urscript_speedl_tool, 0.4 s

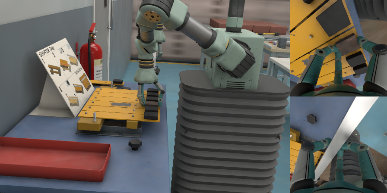R 67 333 1697, 0 100 -1, 100 0 -5, 21, tips 0 -30 147, 9 10 142, -7 10 142. L 24 438 1309, 3 100 0, 100 -3 -5, 31, tips 0 58 146, 5 -4 146, -5 -4 146. Base. Camera 516, 2 30 95, 100 -5 0

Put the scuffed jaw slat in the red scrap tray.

speedl(in_tool([0.000, 0.000, 0.000, 0.00, 0.00, 0.00]), a=5) # right
rq_move(245) # right
set_thumb([0.000, 0.000, 0.000]) # right
set_index([0.000, 0.000, 0.000]) # right
set_middle([0.000, 0.000, 0.000]) # right
speedl(in_tool([0.002, 0.000, -0.031, 0.14, -0.01, 0.00]), a=5) # left
rq_move(184) # left
set_thumb([0.000, -0.003, -0.002]) # left
set_index([-0.003, 0.001, -0.002]) # left
set_middle([0.000, 0.000, 0.000]) # left
set_base([0.000, 0.000, 0.000])
